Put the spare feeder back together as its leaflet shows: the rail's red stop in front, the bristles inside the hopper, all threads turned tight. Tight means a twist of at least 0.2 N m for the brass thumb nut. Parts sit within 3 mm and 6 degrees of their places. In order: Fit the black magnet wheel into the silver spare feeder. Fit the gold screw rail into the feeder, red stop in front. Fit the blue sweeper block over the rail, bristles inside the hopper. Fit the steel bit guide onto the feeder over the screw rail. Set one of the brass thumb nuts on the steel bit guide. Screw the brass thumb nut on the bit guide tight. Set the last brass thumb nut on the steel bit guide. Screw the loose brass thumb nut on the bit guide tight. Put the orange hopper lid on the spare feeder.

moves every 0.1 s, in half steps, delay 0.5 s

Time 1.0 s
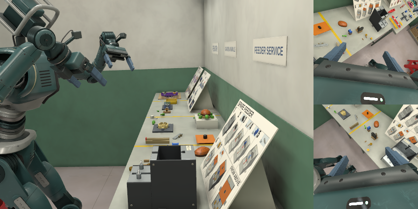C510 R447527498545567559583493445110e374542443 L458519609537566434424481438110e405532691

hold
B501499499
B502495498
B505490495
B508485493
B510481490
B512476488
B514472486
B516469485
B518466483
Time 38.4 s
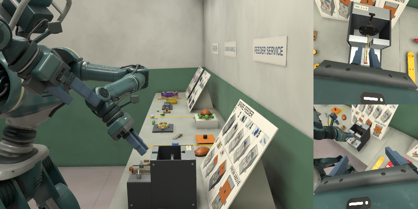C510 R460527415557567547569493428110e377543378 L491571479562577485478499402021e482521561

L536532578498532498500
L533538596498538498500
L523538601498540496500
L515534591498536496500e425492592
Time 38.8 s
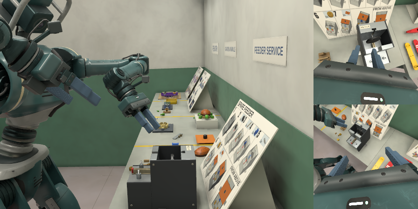C510 R460527415557567547569493428110e377543378 L499564494558574466449500414044e478517589

L506528576498528498500
L503522564498524500500
Re502500500 L501524566500524500500e456482538
L504524570500526498500
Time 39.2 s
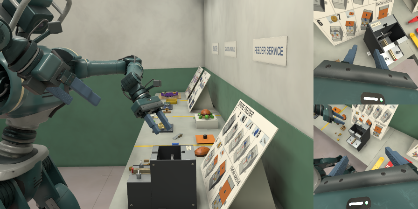C510 R460527415557567547569493428110e377543378 L506570511549572451430499429050e464519613

L506524568498526498500
L507524566496526500500e459526526
L509524564496526500500e463540522
L509524564498526498500e471538516
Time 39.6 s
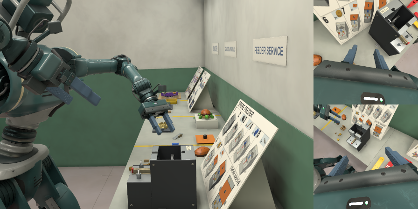C510 R460527415557567547569493428110e377543378 L507576527539571441417499444050e453516624

L511522560498526498500e480530509
L513522561498526500500e492522502
L516528573496530500500e504518496
L520532581496532498500
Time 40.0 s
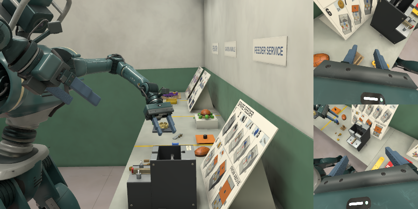C510 R460527415557567547569493428110e377543378 L509580541529569434409499459050e444520630

L520534585494534498500
L520532579496532500500
L515528565498526500500
L510520546500518500500
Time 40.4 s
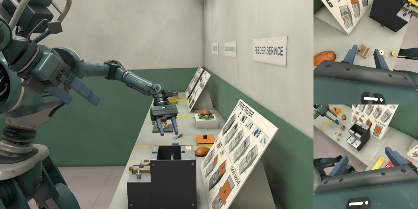C510 R460527415557567547569493428110e377543378 L511585553519568429404499474050e442524631

L505512524500510500500
hold
hold
hold
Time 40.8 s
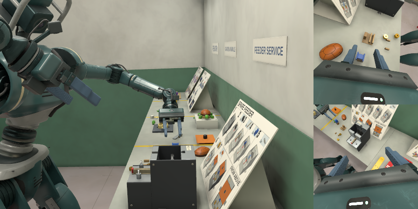C510 R460527415557567547569493428110e377543378 L516592571501565424400499499050e448530626

L500514492500498500500
L501528482500496500500
L501538476500496500500
L501536478500496500500
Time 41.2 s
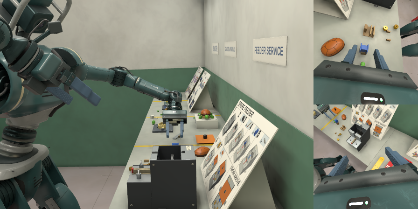C510 R460527415557567547569493428110e377543378 L517594576496564423400500505050e450531624

L499532480
L499524484
L500514492
hold
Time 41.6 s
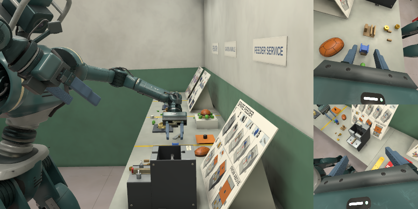C510 R460527415557567547569493428110e377543378 L517597574497564423400500504050e450532624

hold
hold
L500500500500500500460
L500500500500500500460
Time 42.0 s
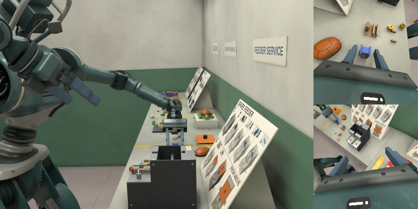C510 R460527415557568547569493428110e377543378 L517603570498564423400500502050e452535622

L500500500500500500460
L500500500500500500460
hold
hold
hold
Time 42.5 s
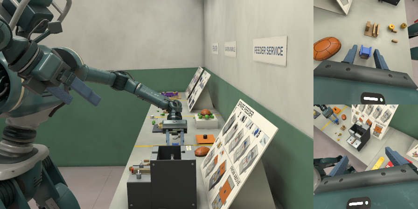C510 R460527415557568547569493428110e377543378 L517604570498564423400500502040e452536622

hold
L500474500
L500446494
L494430466
L486436431
L479444399e502474504
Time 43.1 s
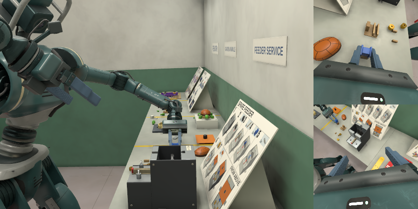C510 R460527415557567547569493428110e377543378 L517604570498564423400500502028e452536622

L476450383e512478495
L474452379e521482487
L476450385e525484483
L481456407e527482481
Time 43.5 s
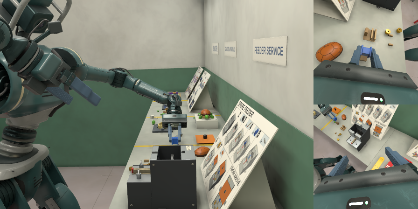C510 R460527415557567547569493428110e377543378 L516593565498564423400500502028e450531625

L484462427e525486481
L484458429
L484454421500502498500
L484452415
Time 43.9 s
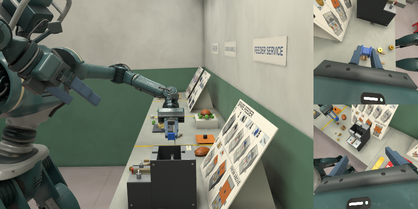C510 R460527415557568547569493428110e377543378 L511583541498564424400499502028e454526622

L484454419
L484460427
L484466427
L481472413e539474448
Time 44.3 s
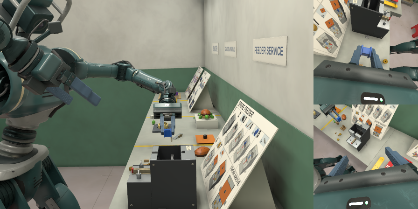C510 R460527415557568547569493428110e377543378 L508575527497564423400499502028e457524619

L479476397e545472434
L477484401e541474432
L482494419e533482436
L484502423498500500500e529488436
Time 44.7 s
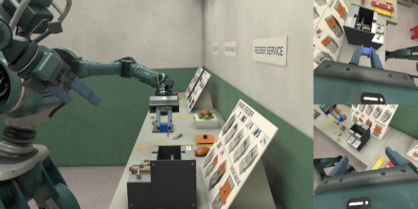C510 R460527415557568547569493428110e377543378 L504565508497564424400499503028e466519610

L484510419
L484520431
L490530454500500500500
L495522480
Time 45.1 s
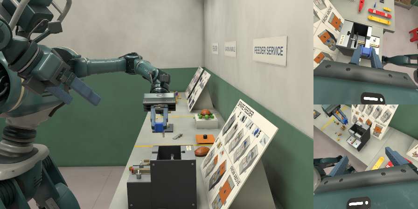C510 R460527415557568547569493428110e377543378 L500561488496565424400499504028e474514597

hold
hold
hold
L506500502
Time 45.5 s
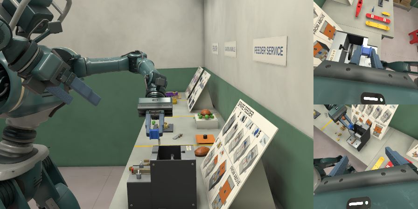C510 R460527415557567547569493428110e377543378 L497564473496564423400499504028e479514585

L508504500500500502500
L508522500509500510500
L504536498519500517500
L502534498
